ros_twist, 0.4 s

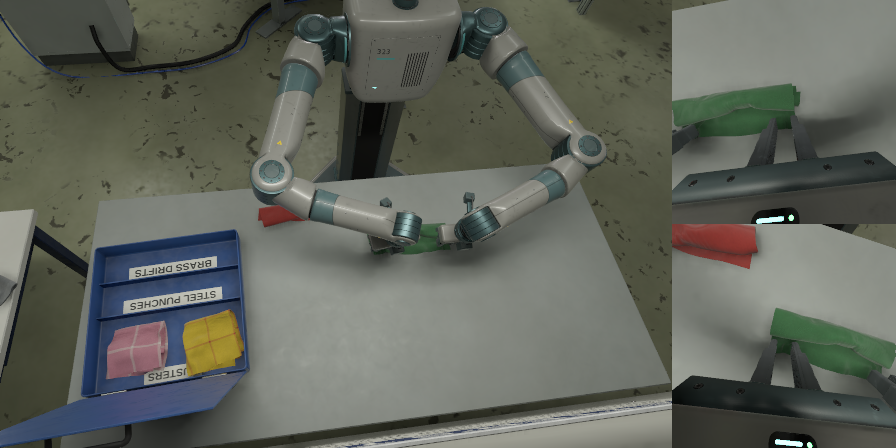R 553 -80 918, -26 -4 -97, -14 99 0, 26. L 558 112 920, -26 0 -97, -1 100 0, 26. Base. Camera 1030 -316 2045, -45 8 -89, 11 99 4

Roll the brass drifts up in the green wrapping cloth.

right_twist: {linear: {x: -0.003, y: 0.001, z: -0.051}, angular: {x: 0.02, y: 0.01, z: 0.02}}
right_gripper: {position: 0.026}
left_twist: {linear: {x: 0.002, y: 0.002, z: -0.054}, angular: {x: 0.00, y: 0.00, z: 0.00}}
left_gripper: {position: 0.026}
cmd_vel: {linear: {x: 0.000, y: 0.000}, angular: {z: 0.000}}
